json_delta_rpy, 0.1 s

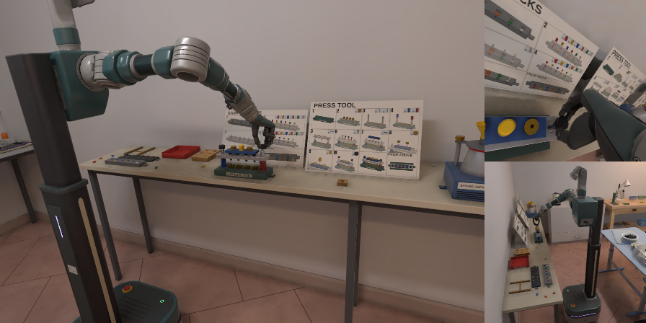R 412 -546 138, 0 -1 -100, 87 -50 1, 20, tips 15 28 124, 24 63 126, 6 63 125, -10 43 56, -22 42 51. Base. Camera -671 -995 457, 85 43 -31, 43 -90 -8

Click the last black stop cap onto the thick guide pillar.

{"arm": {"position": {"x": 0.3, "y": -0.3, "z": -0.3}, "grip": 0.06}}
